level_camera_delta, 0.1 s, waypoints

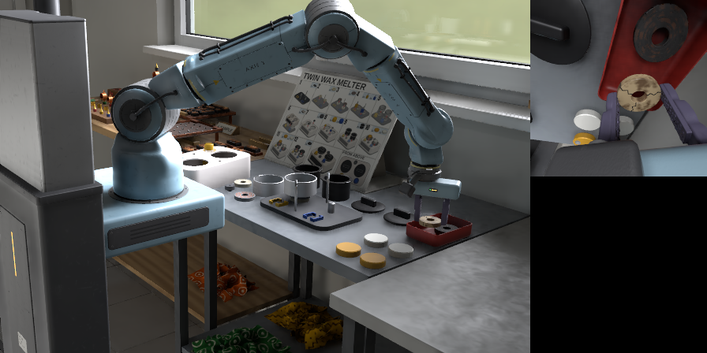R 351 504 1376, 0 100 1, 93 0 -38, 45. Base. Camera 556, 1 29 96, 100 -2 0

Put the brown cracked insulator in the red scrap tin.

R500527500500499500492 B500500500
